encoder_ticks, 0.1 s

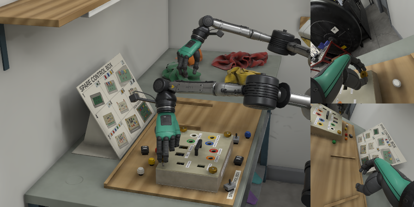R joints 108 40 -76 62 106 -76 -35, 662 -198 185, 0 -1 -100, 54 84 0, 37, tips 15 21 124, 23 72 125, 6 73 125, -10 40 66, -21 39 60. L joints 128 36 -128 66 90 -103 129, 600 392 109, 0 0 -100, 34 -94 0, 18, tips 15 -30 124, 23 -62 125, 6 -63 125, -10 -43 55, -22 -42 51. Torso joints 170. Base. Camera 162 1782 898, 29 -88 -38, -95 -31 -2
3274,2497,1180,2753,3254,1182,1655,37,15,21,124,23,72,125,6,73,125,-10,40,66,-21,39,60,3507,2458,588,2795,3068,873,3515,18,15,-30,124,23,-62,125,6,-63,125,-10,-43,55,-22,-42,51,170,0,0,2048

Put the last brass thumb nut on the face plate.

3274,2498,1180,2753,3254,1182,1655,37,15,21,124,23,73,125,6,73,125,-10,40,66,-21,39,59,3502,2461,589,2800,3066,877,3520,3,15,-40,121,23,-57,124,6,-58,123,-10,-44,55,-21,-42,51,170,0,0,2048
